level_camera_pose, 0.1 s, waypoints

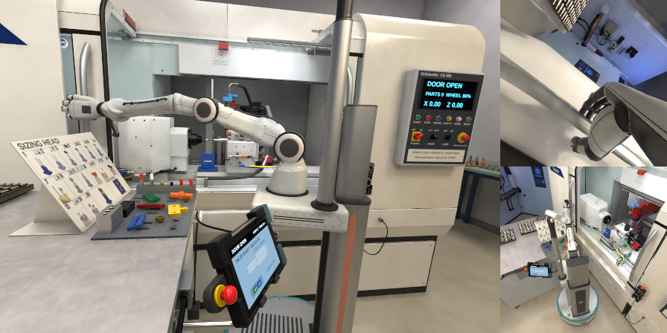R -824 12 1226, -55 0 84, -84 0 -55, 55, tips 21 28 176, 30 104 178, 6 104 178, -18 105 173, -39 108 155. Base. Camera 1273, 1 20 98, 100 -4 0
R294503557445500584416500445055t500500500i500500500m500500500r500500500l500500500 B500500500

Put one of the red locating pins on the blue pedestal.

R295503556446500584416500446057t500499500i500501500m500501500r500501500l500501500 B500500499
